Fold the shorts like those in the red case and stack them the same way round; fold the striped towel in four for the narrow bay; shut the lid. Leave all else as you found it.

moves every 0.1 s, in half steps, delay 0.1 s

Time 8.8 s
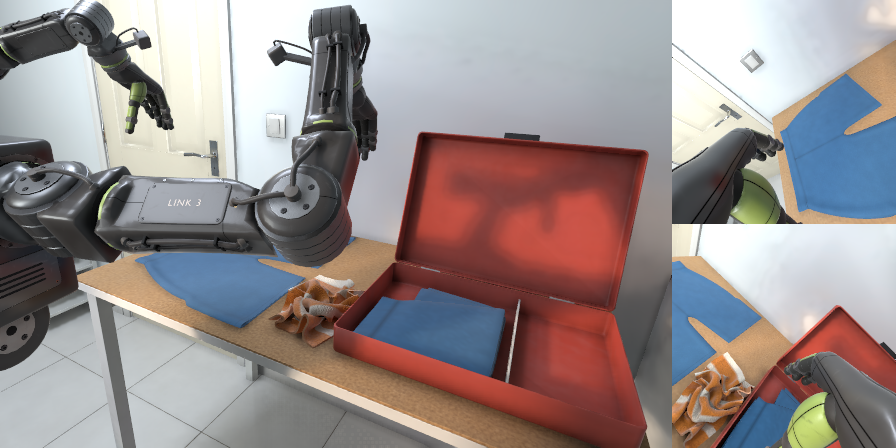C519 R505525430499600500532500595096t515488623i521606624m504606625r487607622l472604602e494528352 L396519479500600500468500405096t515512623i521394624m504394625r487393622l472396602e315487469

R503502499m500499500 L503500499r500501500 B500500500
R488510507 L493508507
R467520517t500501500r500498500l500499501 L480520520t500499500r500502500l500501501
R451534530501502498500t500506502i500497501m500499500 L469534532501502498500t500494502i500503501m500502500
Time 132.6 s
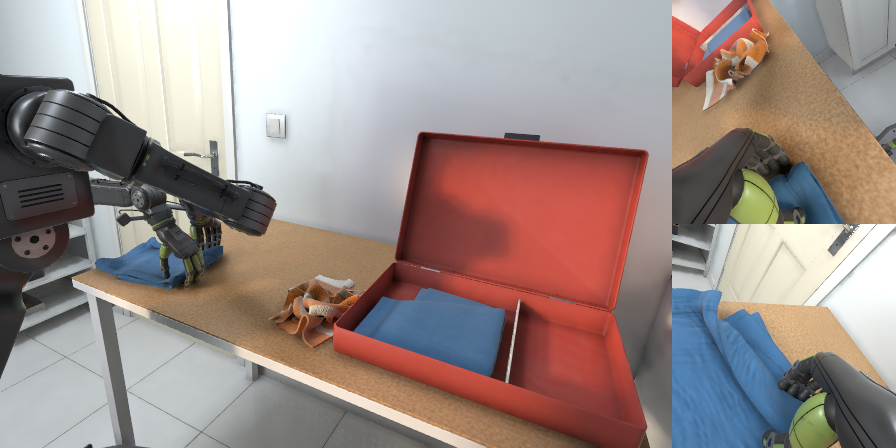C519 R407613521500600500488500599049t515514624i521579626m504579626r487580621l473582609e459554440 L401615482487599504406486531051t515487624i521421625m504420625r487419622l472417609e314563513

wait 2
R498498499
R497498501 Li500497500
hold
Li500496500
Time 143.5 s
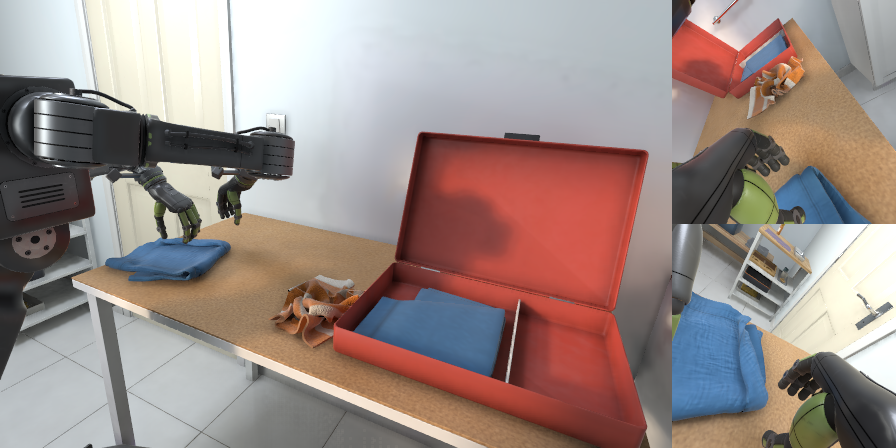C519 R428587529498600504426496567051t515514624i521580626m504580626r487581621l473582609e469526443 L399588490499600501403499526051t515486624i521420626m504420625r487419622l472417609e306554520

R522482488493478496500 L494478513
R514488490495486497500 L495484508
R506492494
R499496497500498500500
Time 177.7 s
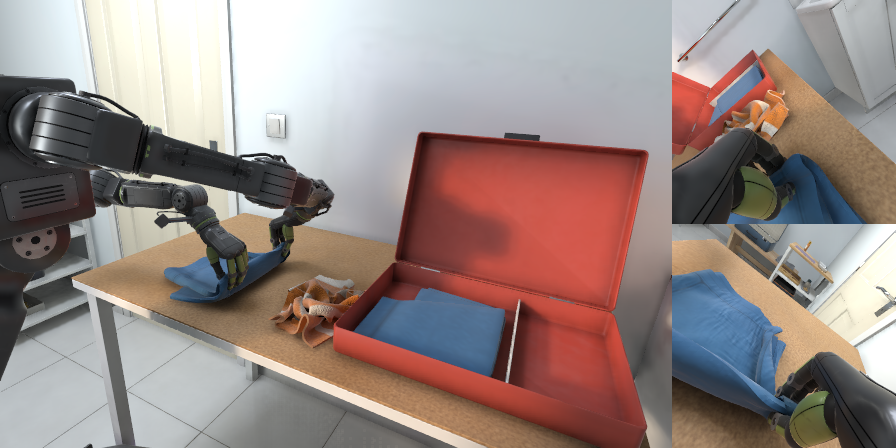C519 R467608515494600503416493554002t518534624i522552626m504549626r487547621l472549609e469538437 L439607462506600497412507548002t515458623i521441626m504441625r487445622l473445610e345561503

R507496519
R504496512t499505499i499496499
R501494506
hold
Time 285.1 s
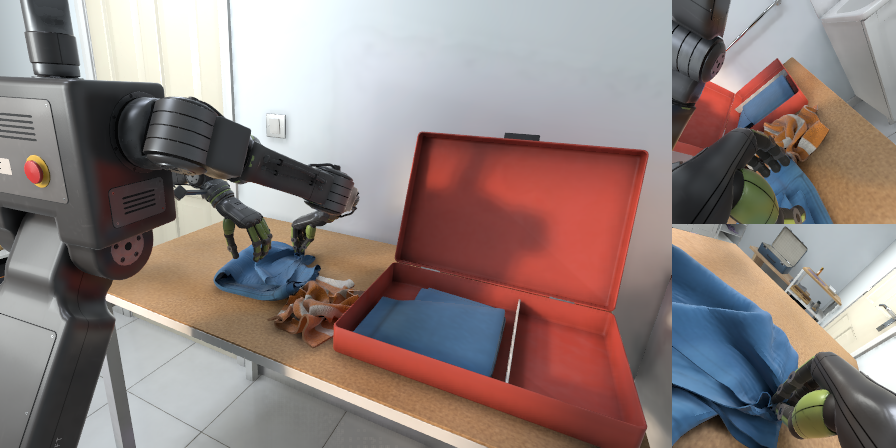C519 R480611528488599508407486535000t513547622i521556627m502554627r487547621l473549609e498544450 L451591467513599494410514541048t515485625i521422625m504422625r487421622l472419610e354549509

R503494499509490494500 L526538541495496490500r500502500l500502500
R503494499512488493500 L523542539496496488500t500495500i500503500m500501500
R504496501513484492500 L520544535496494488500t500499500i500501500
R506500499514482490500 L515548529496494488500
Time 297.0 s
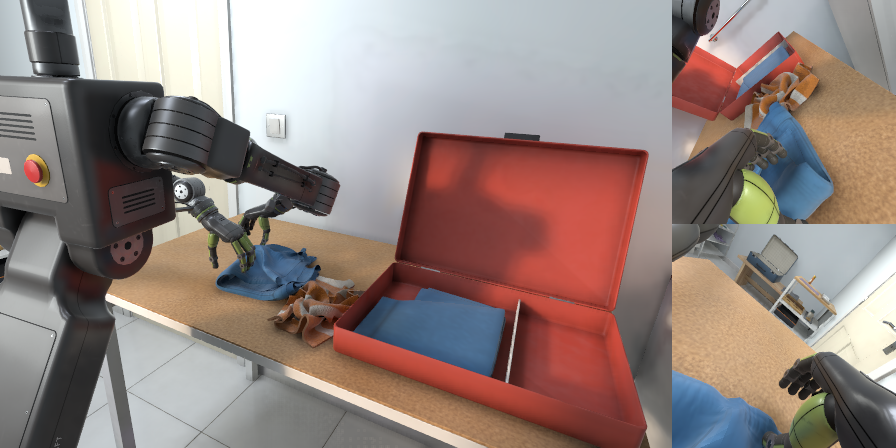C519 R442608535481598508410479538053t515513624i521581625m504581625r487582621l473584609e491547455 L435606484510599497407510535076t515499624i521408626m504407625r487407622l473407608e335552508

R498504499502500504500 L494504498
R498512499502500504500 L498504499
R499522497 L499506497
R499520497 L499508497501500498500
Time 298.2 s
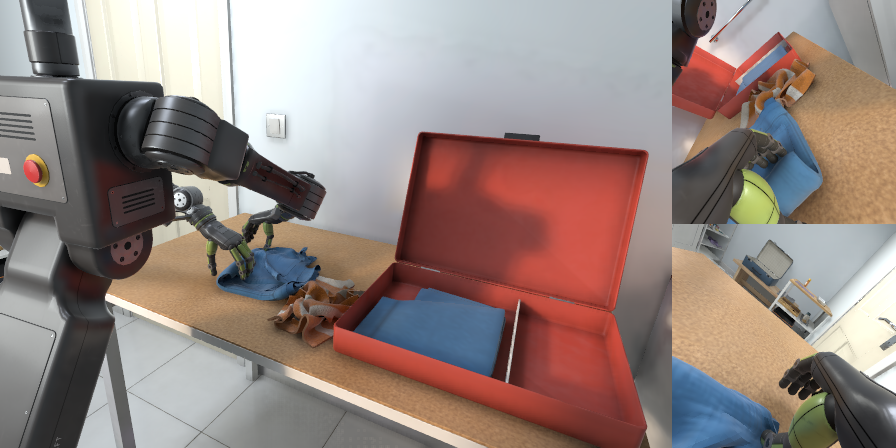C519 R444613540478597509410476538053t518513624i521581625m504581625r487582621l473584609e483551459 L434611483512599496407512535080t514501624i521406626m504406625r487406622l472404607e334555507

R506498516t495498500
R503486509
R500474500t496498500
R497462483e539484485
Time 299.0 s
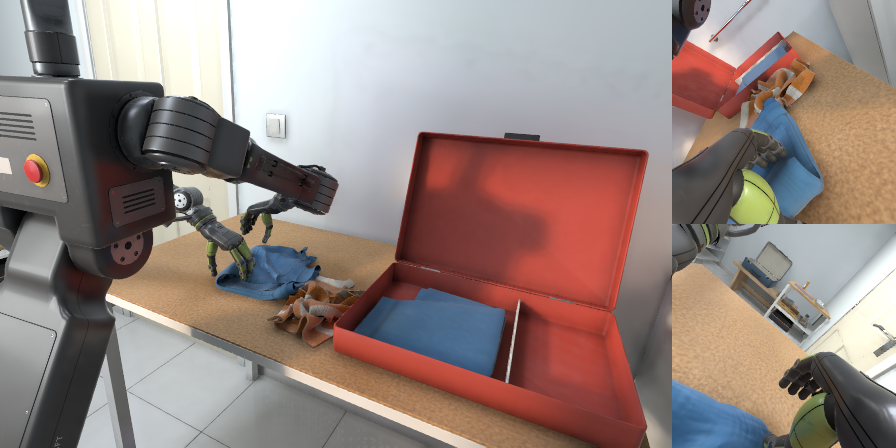C519 R443604536478597509410476537054t514512624i521581625m504581625r487582621l473584609e490546456 L435611483512599496407512535080t514501624i521406626m504406625r487406622l472404607e334555506

R495496485
hold
hold
R495514490496500488500 L498502499
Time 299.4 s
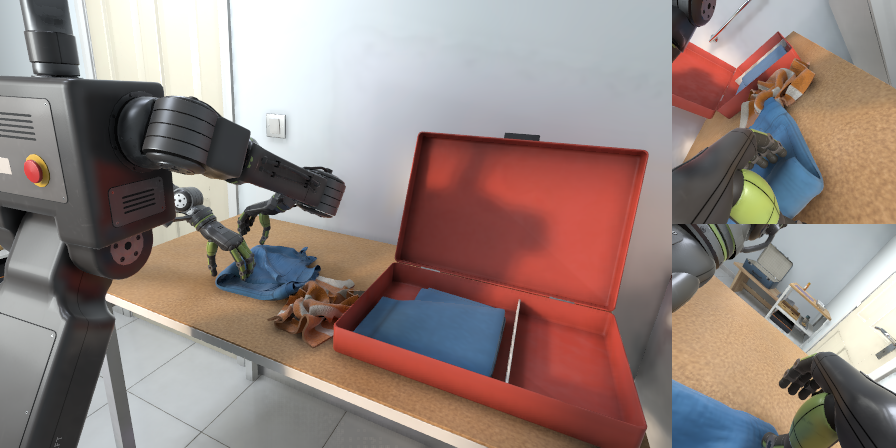C519 R442604533478597509410476538054t515512624i521581625m504581625r487582621l473584609e494547452 L435611483512599496407512535080t514501624i521406626m504406625r487406622l472404607e334555506

R491532480490500475500 L499506497
R491540485488500471500 L498508496
R492540495489500473500 L497508498
R494534498491500477500e475486531 L498508499
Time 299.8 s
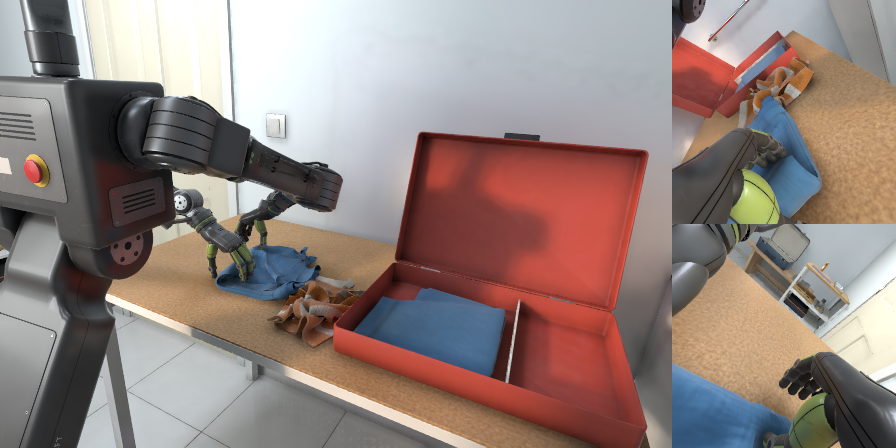C519 R442611530494600502408494539054t515512624i521581625m504581625r487582621l473584609e493545455 L434613483512599496407512535080t514501624i521406626m504406625r487406622l472404607e334555506

R496528499493500481500t500501500i500499500r500496500l500496500 L498506499t501499500r500504500l500504502
R501514498t501506500i500497500m500498500r500494500l500494500 L497502498t501491501i500503500m500502500r500506500l500505502
R503508495t500504500i500496500m500496500r500497500l500497500 L493500500t500495500i500504500m500505500r500503500l500503501
R506508494500500500500t500510499i500495500m500497499r500497500l500497500 L494500501t500496500i500504500r500502500l500502501
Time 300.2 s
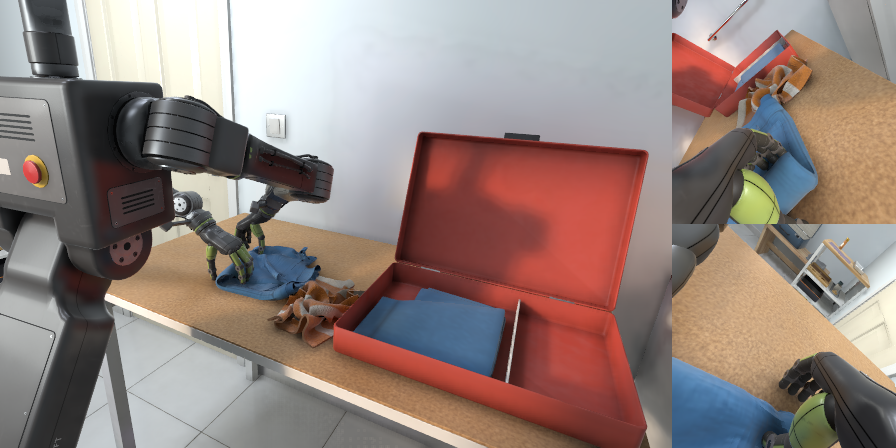C519 R441615531505600498408506539051t515514624i521579625m504580625r487577621l473579609e489542460 L434614483512599496407512535074t515497625i521408626m504407625r487410622l472408608e334556506

R506508494t500504500m500496500r500499500l500499500 L494500501t500498500m500501500r500503500l500503501
R504508493500498500500t500508500i500496500m500498500r500496500l500495500 L492500502t500487500i500507500m500503500r500505500l500504501
R502508494498498499500t499503500m500496500r500498500l499498500 L492498502t500496500i500505500m500505500l500505500
R502508494t500507500i500496500m500498500r500495500l499495500 L492498502t500497500i500504500r500505500l500504500
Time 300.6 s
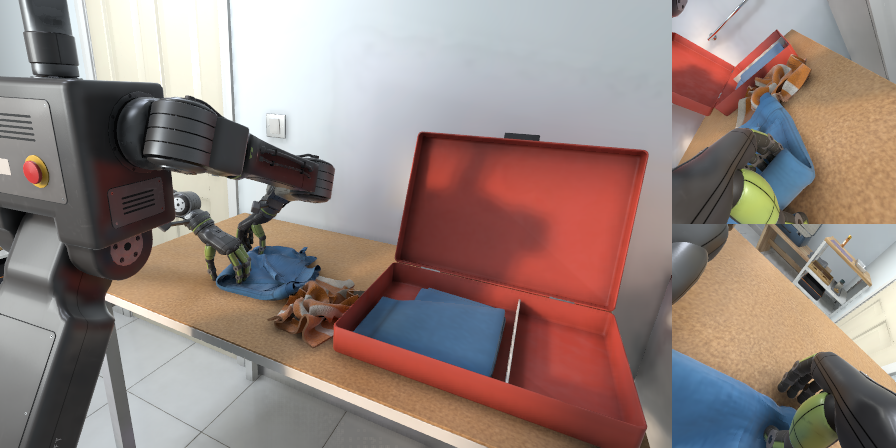C519 R443615530507600498408507538041t516519624i521574625m504576625r487575621l473576610e489542460 L432614484512599496407512535061t515489625i521414626m504411625r487414622l473412609e332556506

R502508494500500500500t499502500i500498500m500496500r500498500l500499500 L493498503t500498500i500505500m500505500r500505500l500504500
R504508493500500500500t500507500i500497500m500498500r500496500l500496500 L494498501m500505500r500505500l500504500
R503508495500500500500t499503500m500496500r500499500l500499500 L493498500i500505500m500505500r500505500l500505500
R503508495500500500500t500504500i500498500m500499500r500496500l500496500 L492500502t500497500i500505500m500505500r500505500l500504500
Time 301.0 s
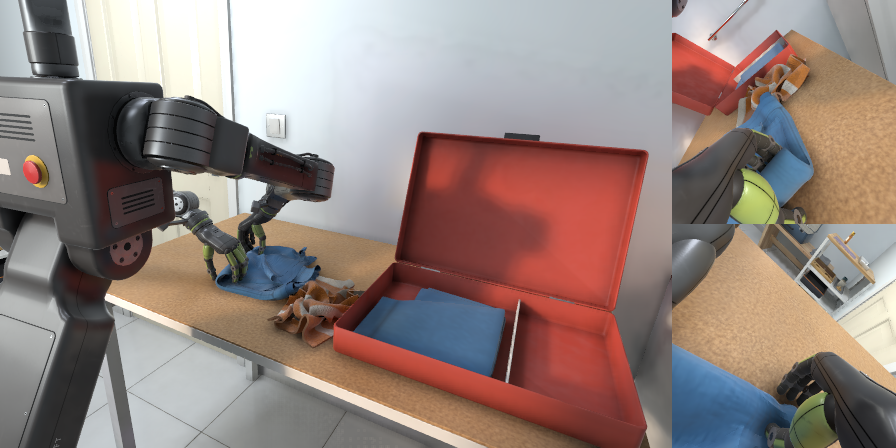C519 R443615530509600497408509539034t516522624i521571625m504572625r487571621l472573610e489541460 L431614484512599496407512535053t515486625i521419626m504417625r487419622l473418609e331555506

R503508492t500513498i500493499m500496499r500496500l500496500 L492500502t500497500i500505500m500505500r500505500l500505500
R504508493498500499500t500501500i500499500m500499500r500496500l500496500 L492500502t500496500i500505500m500505500r500505500l500505500
R503508495t500508499i500496500m500497500r500497500l500497500 L492498502t500496500i500505500m500510500r500506500l500504500
R502508494t501518495i500492498m500494499r500497500l500497500 L492498502t500496500i500506500m500505500r500505500l500504500
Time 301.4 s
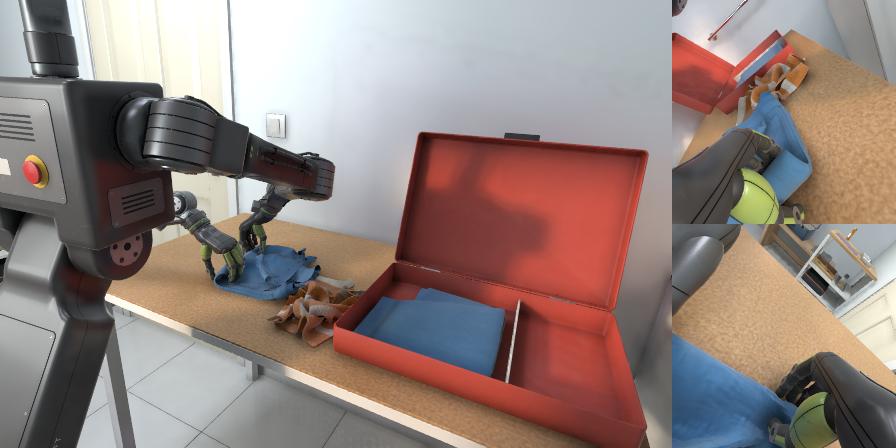C519 R444615530510599496409511539027t516526623i521567625m504569625r487566621l472568610e489541460 L430614485512599496407512535044t515483625i521425626m504422625r487425622l473424609e329555506

R504508493500498500500t502527491i500486496m501492498 L493498503t500495500i500506500m500506500r500506500l500505500
R503506495498498499500t502525491i500488496m501492497r500497500l500497500 L494500501t500495500i500506500m500506500r500505500l500505500
R502506494498500499500i499490497m500492498r500496500l500497500 L493500500t500495500i500506500r500506499l500505500
R502506494t503515494m500492498l500497500 L492500502t500495500i500505500m500506500r500505499l500505500
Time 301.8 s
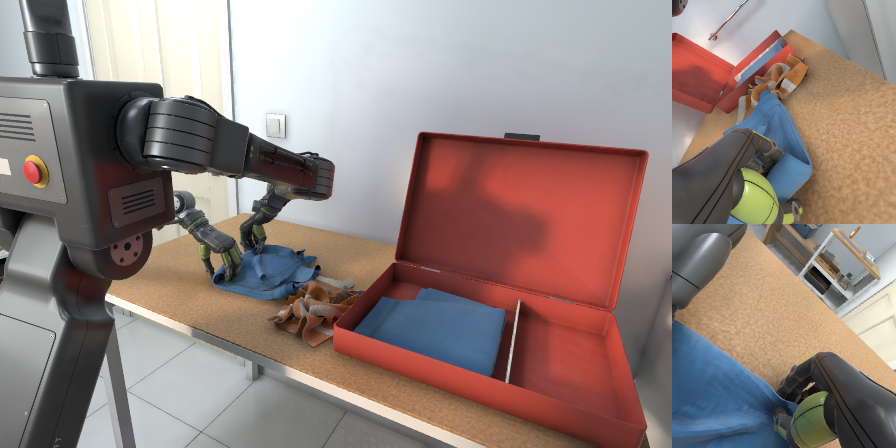C519 R445615529512599495408512538008t515540620i521561623m504565624r487564622l472565610e489540460 L428614486512599496407512535031t515477625i521432626m504430626r487432622l473430609e328555506

R504506493498500499500t503516494i499489497m500492498r500497500l500497500 L492498502t500494500i500506500m500506500r500506500l500505500
R507506493m500492498r500497500l500497500 L493498500t500494500m500506500r500505500l500505500
R507506493499500497500t503517493i500488496m500491497r500497500 L493500500t500494499m500506499
Rt503517493i500486496r500496500l500498500 Lt500493498i500505499m500503499r500507500l500507500
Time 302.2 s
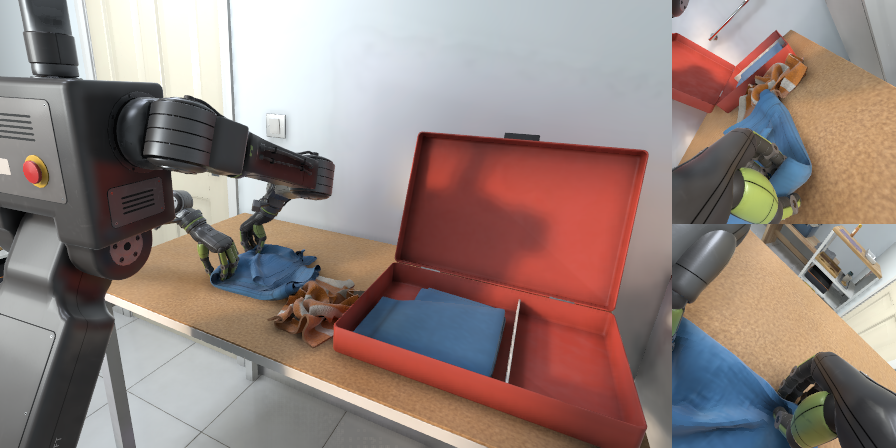C519 R445615529512599495409513538007t515541621i520561624m504564625r487561622l473561610e489540460 L427614486512599496407513535018t515471625i521438626m504436626r487438622l473436609e326554506

Rm501491497 Lt501484495i499511497m500506498r500507500
Rt503518493l500498500 Lt502476491i499515495m500507497
Ri499486495m501491497r501497499 Lt503475490i499515494m500508497l500502500
Rt503519492i499485495m500490497l500498500 Li499515494r501504499l500502500
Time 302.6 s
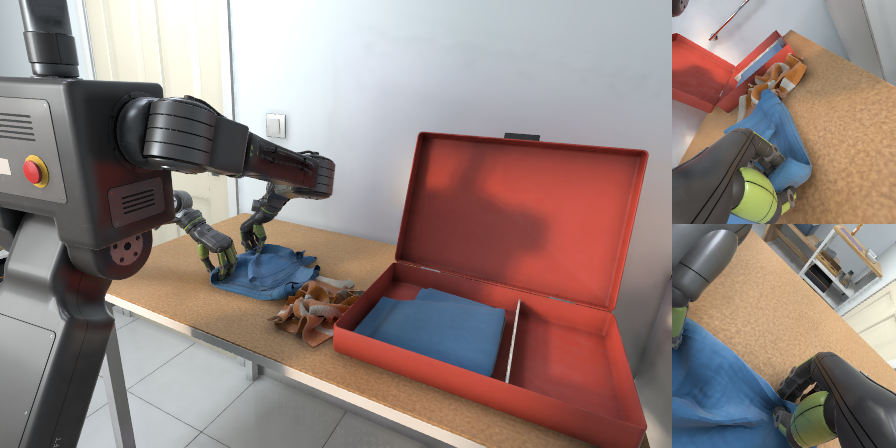C519 R446615529513599495409514538006t515541621i521561625m504563625r487558622l473559610e490540460 L427614486512599496407513535006t515462622i521442625m504440625r487442623l473442609e326554506

Lt504478490m501507497r501506497
Rt503519491r500498500 L498500499t504477490i499516494m501508497l500502500
Rt503520491i499484494m501490496r500498500l500499500
Rr500498500 Li500517494
Lt504476489i500517493m500508497l500502500
R503504492r500498499l500499500 L499498497
R503492492499500502500 L502488497501500503500i500518493m501509497r501504499
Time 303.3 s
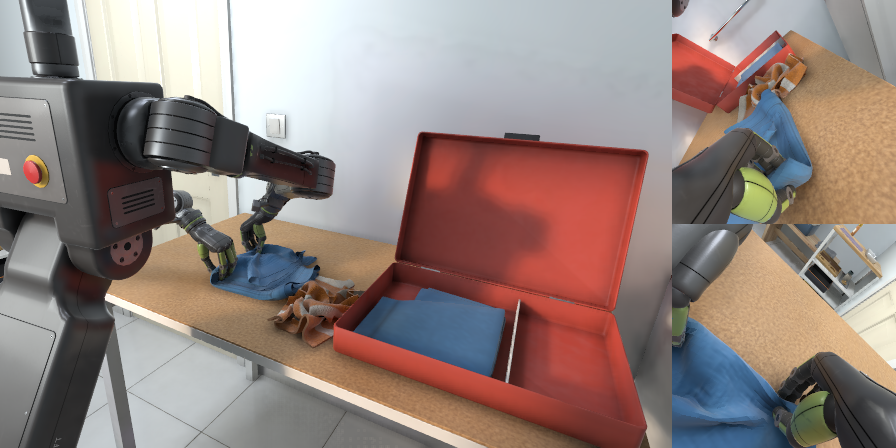C519 R446615529513599495409514538005t515541622i520560625m504562625r487556622l473557610e490540460 L427614486512599496407513535004t514461623i520443626m504441625r487444622l472445610e326554506

R504474493m500490496 L505474496
R503448495501500506500 L506454494501500503500
R501426498503500507500t503521491i500483494r500498500 L505440492502500504500t503475489l500501500
R498418499503500507500m501492497e521462497 L504432491501500506500r500504498e513464520
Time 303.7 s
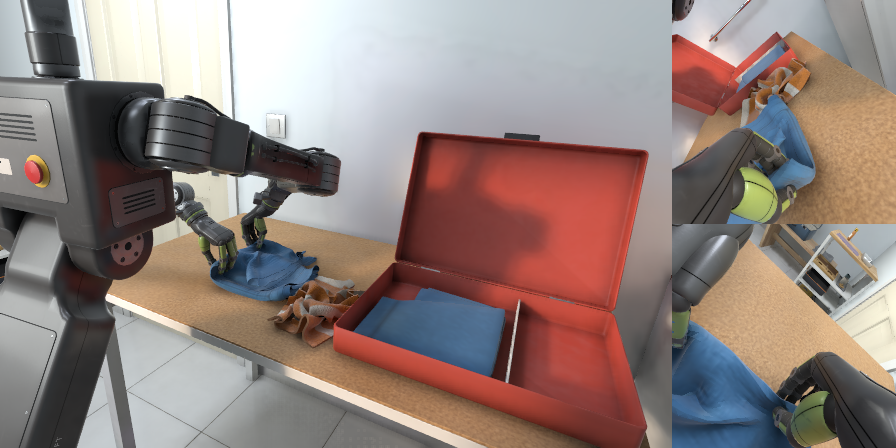C519 R446607529510599496408511538004t515541622i520560625m504559625r487555621l473556610e492538459 L428607486510599496407511535004t515462623i523444626m505442625r488444622l473446610e327552507

R496420499501500506500m501491497l500499500 L501430491501498506500m500509496
R496420499502498504500t503522490 L499430494502498504500
R496420499502498504500i499482494r500498500l500498500 L497430493502498504500l500501500
R492420497501498506500i499482493m500491496 L494430494499496504500
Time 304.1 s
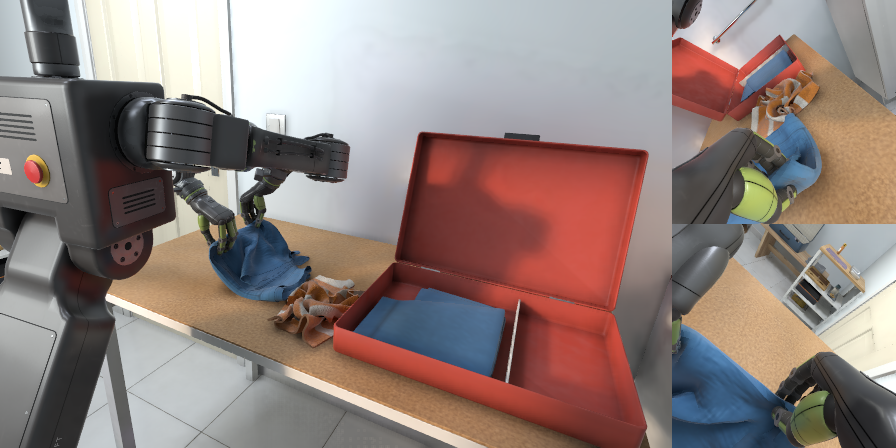C519 R445590529507600498408507538004t516541622i521560626m504559625r487554622l473555610e497530458 L428593485507600498406507535003t515462623i524444626m505442625r487445621l472447610e329545511

R489420498501496506500m500490496e504464505 L493428493499496504500i496517493
R487420498502496504500t503523489i500482493 L490428493502496504500t503474488
R485420497502496504500 L487428494502496504500
R482420498502496504500t503524489r500499500l500499500 L484428495501496503500
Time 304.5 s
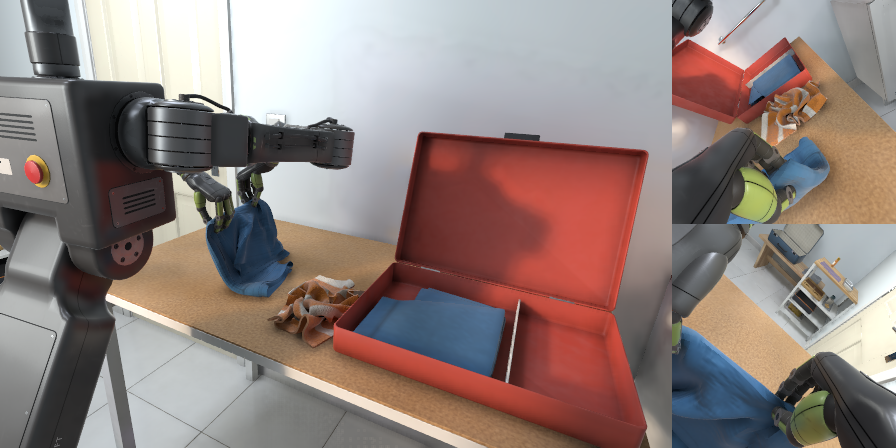C519 R443576529504600499407504536003t516540622i520560626m503558625r487553622l473554610e499522457 L426580484504600499405504532003t514462623i520444626m504442625r487445621l472447610e330537514

R481422497501496503500i499482493 L483426493499496504500
R475424498501494503500m501490496 L480426494501496506500e498450511
R472426499501494503500i498481493r500499499 L479428496501494503500e493450507
R464428500501494503500 L473432497500492500500
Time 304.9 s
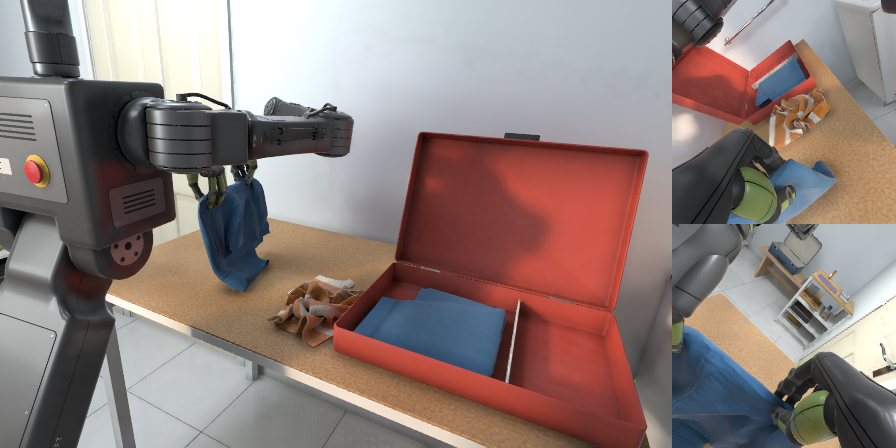C519 R438558528501600500405501532003t517541623i523560626m503558626r487552622l473553610e498516459 L422562484500600500404500529003t513462623i520444626m504442625r487445621l472447610e329528516

R457434503500492500500t502525489r500499500l500499500 L468436498500492500500
R449438505500492500500i498480492r500499500e463464528 L461440501500492500500
R445444507500492500500t502525488m501490495 L458444501500492500500
R441448507500492500500t502525488m501489495r501498500 L457448503499492502500
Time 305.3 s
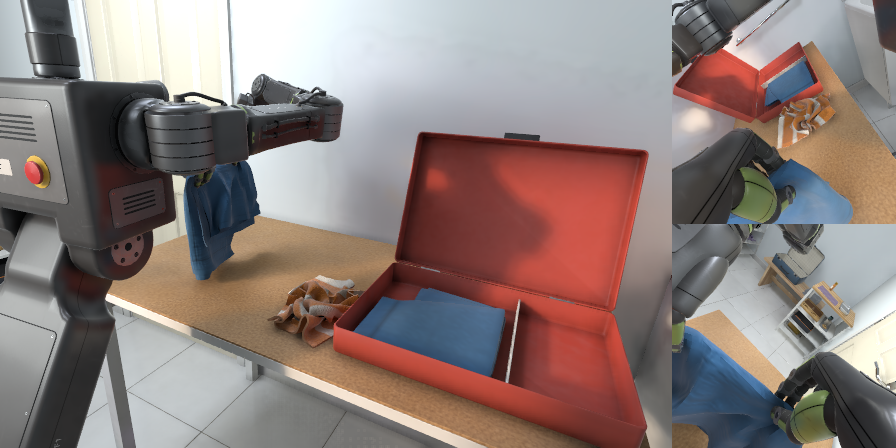C519 R429544530500600500404500526003t517541623i521560626m503558626r487551622l473552610e492509463 L415549484501600500403501523003t513462623i520444626m504442625r487445621l472447610e324520516

R438450507500492500500 L456450505499492502500
R440456508500494500500 L455454504500492500500
R439458510502494501500 L455458504500494500500
R448466507502494501500l500499500 L463466502500496500500
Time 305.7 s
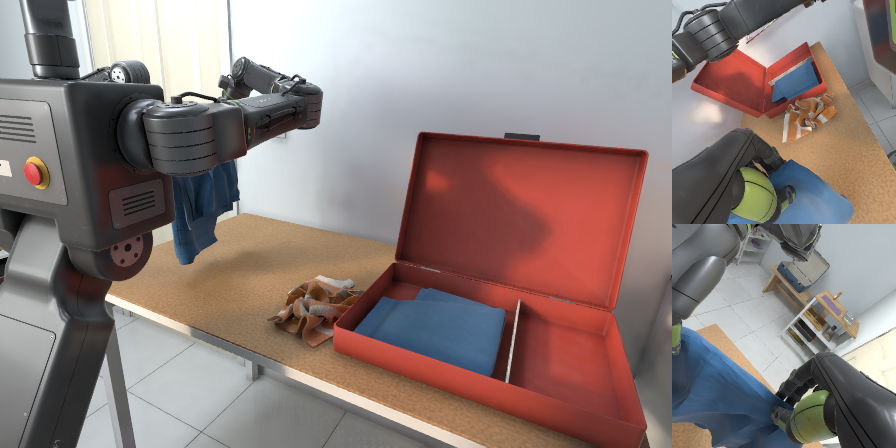C519 R415534532500600500402500521003t517541623i520560626m504557626r488550622l473552610e482503470 L405539485501600500401501517003t513462623i520444626m504442625r487445621l472447610e315514514

R465478503e464480515 L473476501502496501500e472484491
R484486502e481486507 L488486500e486488496
R498494499500500500500 Le498496499
L503500495499500502500
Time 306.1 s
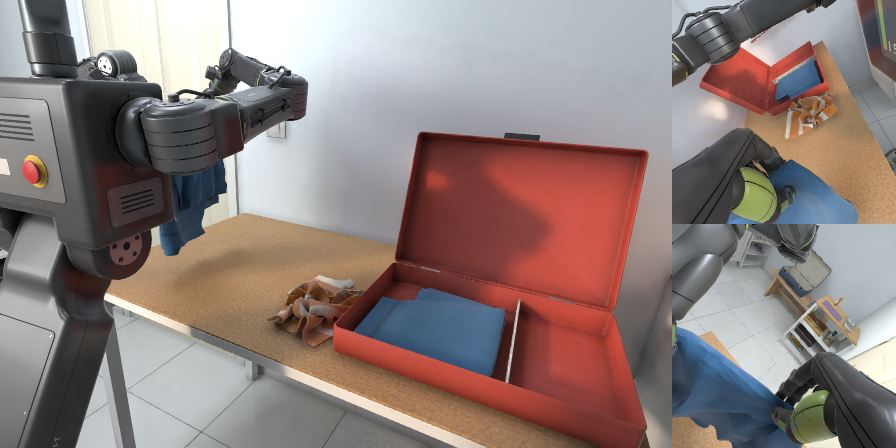C519 R408530533500600500402500519003t517541623i520560626m504557626r488550622l473551610e474499473 L400535486501600501401500515003t513462623i520444626m504442625r487445621l472447610e308511511

R502498497 L502498497
hold
hold
hold
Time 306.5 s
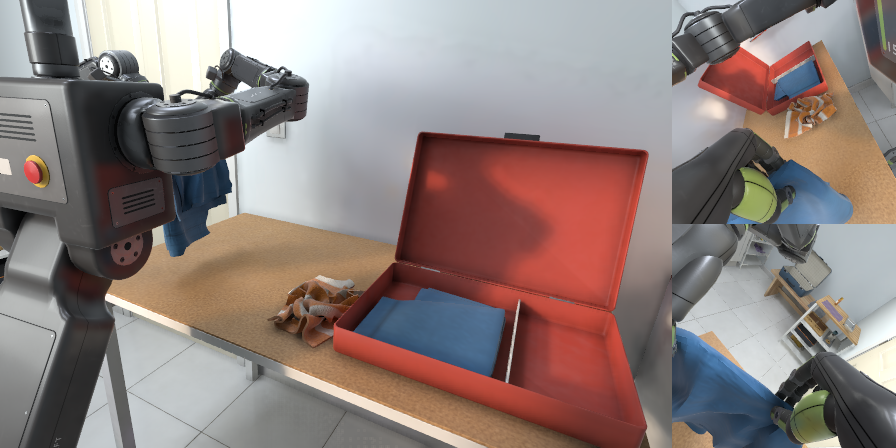C519 R408530533500600500402500518003t517541623i520560626m504557626r488550622l473551610e474499473 L400535486500600500401500515003t513462623i520444626m504442625r487445621l472447610e309511512

hold
hold
hold
hold
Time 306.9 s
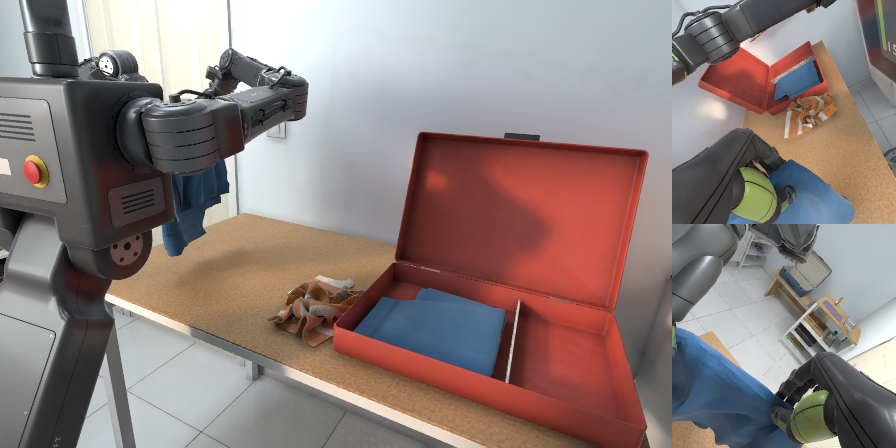C519 R408530533500600500402500518003t517541623i520560626m504557626r488550622l473551610e474499473 L400535486500600500401500515003t513462623i520444626m504442625r487445621l472447610e308511512

hold
hold
hold
hold
